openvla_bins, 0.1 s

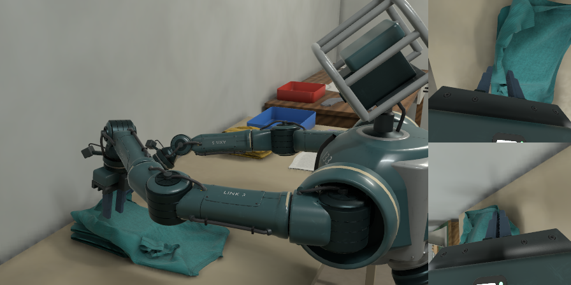R -253 141 1570, -77 64 4, 32 33 89, 3. L -248 167 1318, -15 90 40, 60 -24 76, 31. Base. Camera 676, 0 -95 -30

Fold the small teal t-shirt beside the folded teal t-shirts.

127 125 125 135 126 127 3 131 127 122 130 140 129 74 128 128 128
